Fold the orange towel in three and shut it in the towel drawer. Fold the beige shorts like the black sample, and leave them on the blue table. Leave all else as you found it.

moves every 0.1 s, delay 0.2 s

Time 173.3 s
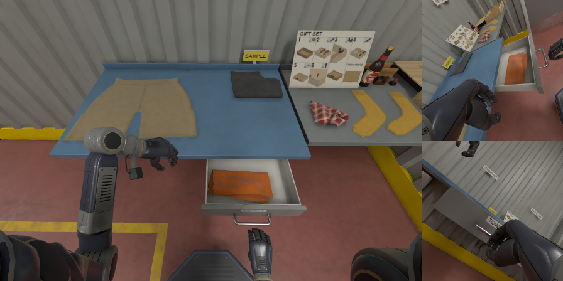C553 R538697286501568573501427568004t515537624i521556626m504556625r487557622l473558609e552616197 L461638330500600500417500444020t515471625i521435626m504436625r488435622l472434610e430630257 E500553

R500499510
R500499512
R501500514m500502501
R501500516
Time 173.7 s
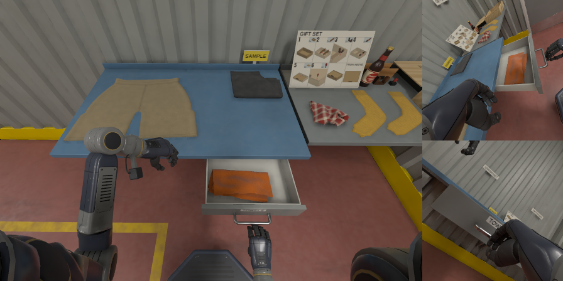C553 R538697290501568573501427568004t515537624i521556626m504555625r487557622l473558609e552617198 L461638330500600500417500444020t515471625i521435626m504436625r488435622l472434610e430630257 E500553

R500500517m500503501
R500500518
R501500519m499504501
R501500520
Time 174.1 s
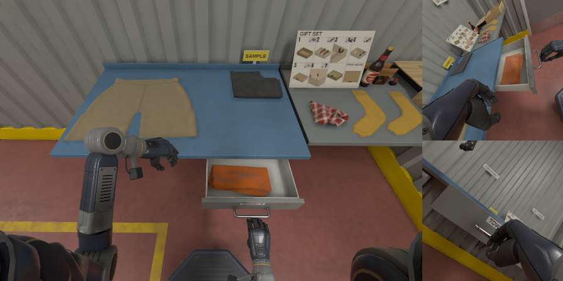C553 R538697296502568573501427568004t515537624i521556626m504554625r487557622l473558609e551619201 L461638330500600500417500444020t515471625i521435626m504436625r488435622l472434610e430630257 E500553

R500500520m499504502
R500500521
R501500522
R501500522m500503501
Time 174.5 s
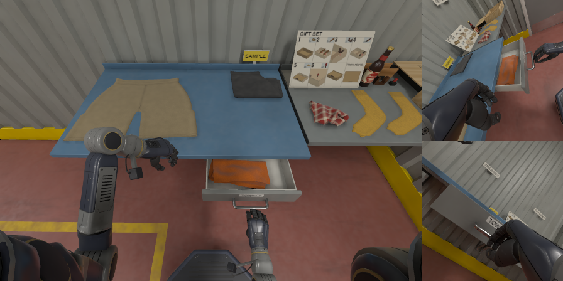C553 R538697305502568574501426568004t515537624i521556626m504556625r487557622l473558609e551622205 L461638330500600500417500444020t515471625i521435626m504436625r488435622l472434610e430630257 E500553

R501500522
R500500523
R500499523m501502501
R501499522
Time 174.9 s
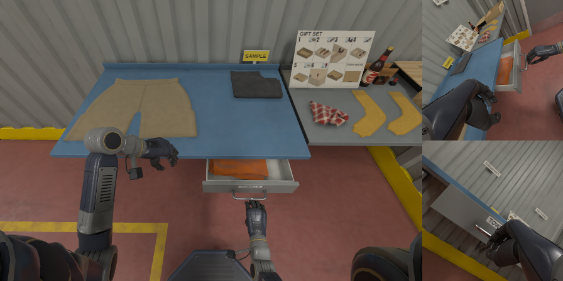C553 R539697315501568573501427568005t515537624i521556626m504557626r487557622l473558609e551625211 L461638330500600500417500444020t515471625i521435626m504436625r488435622l472434610e430630257 E500553

R501500521
R500500521
R500500521m500501500
R500500520
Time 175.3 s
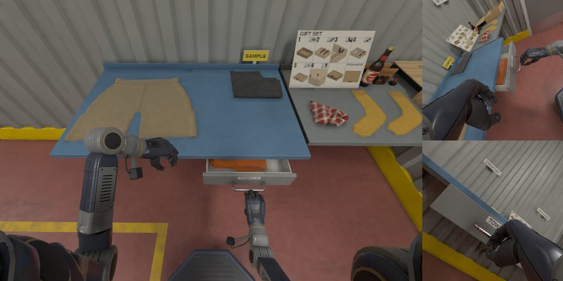C553 R539697324501568574501426568005t515537624i521556626m504557626r487557622l473558609e551628217 L461638330500600500417500444020t515471625i521435626m504436625r488435622l472434610e430630257 E500553

R500500519
R500500518m499501500
R500500516
R500500515
